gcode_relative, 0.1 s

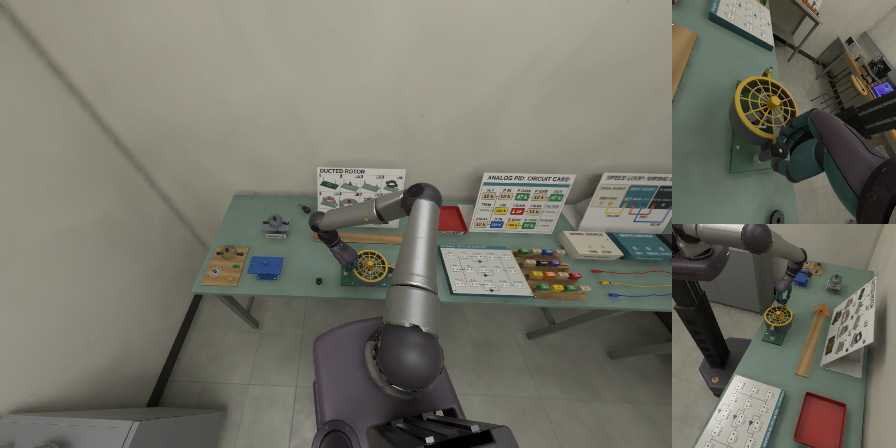R 445 20 117, 0 1 -100, -67 -74 -1, 20, tips 16 28 124, 24 64 125, 6 63 125, -10 43 56, -22 42 51. Base. Head -10 52. Camera 17 140 941, 61 -11 -79, -17 -99 0

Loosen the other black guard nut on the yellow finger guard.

G91 G1 X0.0 Y-0.1 Z-0.8 A-0.1 B0.1 C12.3 S5.7
